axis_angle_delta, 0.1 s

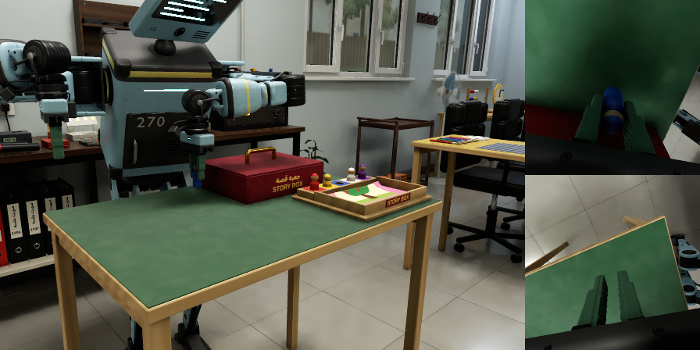R 470 -364 172, 0 1 -100, -100 -1 0, 15. L 391 -1 66, -1 0 -100, -98 -18 1, 25. Base. Camera 1509 -438 343, -84 49 -23, 50 86 1

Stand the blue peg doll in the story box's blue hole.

right position: 0.0 0.0 0.0
left position: 0.9 2.1 4.6; rotation: 0.56 0.82 -0.14 0.2; gripper: 1.7
base: 0.0 0.0 0.0
